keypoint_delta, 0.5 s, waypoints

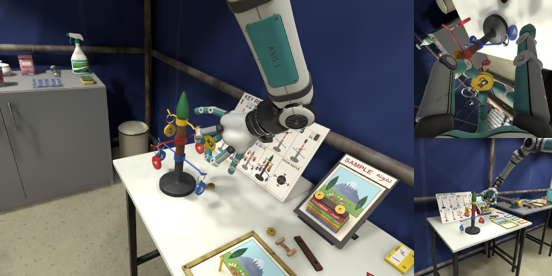R 36 304 561, -60 65 46, -57 5 -82, 36, tips 0 -26 132, 96 -31 142, 15 21 132, -16 22 132, -89 -29 145. Base. Camera 1291, 5 45 89, 99 -11 0

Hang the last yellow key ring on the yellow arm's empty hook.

R494515519497492501500474539t500508495i503499498m495494496r505494496l500500500
